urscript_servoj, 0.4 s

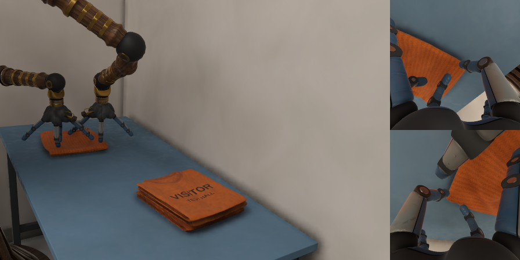R joints 58 61 -127 103 48 -59 22, 524 -208 876, 7 10 -99, 74 66 12, 45, tips 0 -32 179, 143 0 160, 0 32 179, -146 0 158. L joints 24 24 -105 99 17 -96 125, 346 -117 875, 9 7 -99, -73 -67 -12, 34, tips 0 27 179, 146 0 157, 0 -26 179, -146 0 157. Torso joints 613. Base. Camera -816 -1441 1489, 84 45 -30, 49 -87 7
servoj([1.0204, 1.0626, -2.2185, 1.7893, 0.8451, -1.0274, 0.3784]) # right
rq_move(197) # right
set_thumb([0.000, -0.032, 0.179]) # right
set_index([0.143, 0.000, 0.160]) # right
set_middle([0.000, 0.032, 0.179]) # right
set_ring([-0.146, 0.000, 0.158]) # right
servoj([0.4139, 0.4195, -1.8311, 1.7293, 0.3017, -1.6726, 2.1902]) # left
rq_move(211) # left
set_thumb([0.000, 0.027, 0.179]) # left
set_index([0.146, 0.000, 0.157]) # left
set_middle([0.000, -0.026, 0.179]) # left
set_ring([-0.146, 0.000, 0.157]) # left
set_torso([0.613])
set_base([0.000, 0.000, 0.0000])

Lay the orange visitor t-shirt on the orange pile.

servoj([1.0055, 1.0628, -2.2277, 1.7684, 0.8498, -1.0113, 0.3773]) # right
rq_move(196) # right
set_index([0.146, 0.000, 0.157]) # right
servoj([0.4161, 0.4164, -1.8361, 1.7132, 0.2979, -1.6564, 2.1878]) # left
set_base([0.000, 0.000, 0.0005])
